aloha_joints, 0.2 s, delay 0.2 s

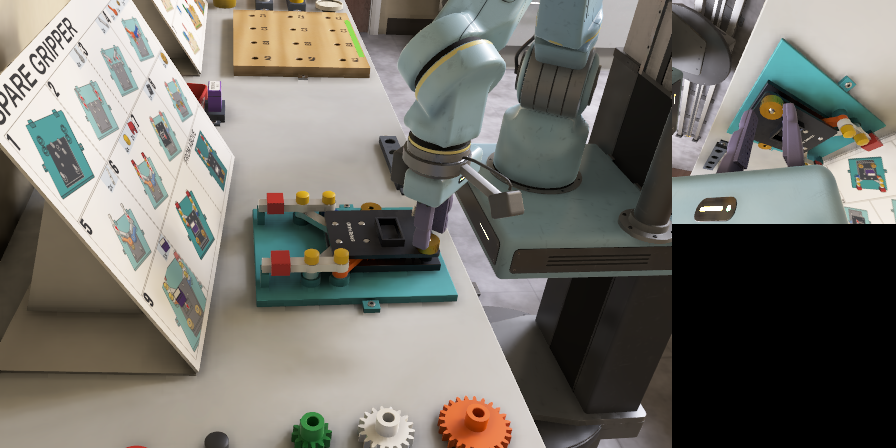R joints -59 31 -10 95 -11 64 71, 380 418 909, 0 1 -100, 67 74 0, 31. Torso joints 416. Camera 583 1030 1337, -14 -82 -55, -99 12 7
[-1.030, 0.538, -0.167, 1.654, -0.189, 1.120, 1.247, 0.43, 0.416]

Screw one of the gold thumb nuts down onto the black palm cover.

[-0.894, 0.526, 0.062, 1.667, -0.331, 1.116, 0.500, 0.43, 0.416]
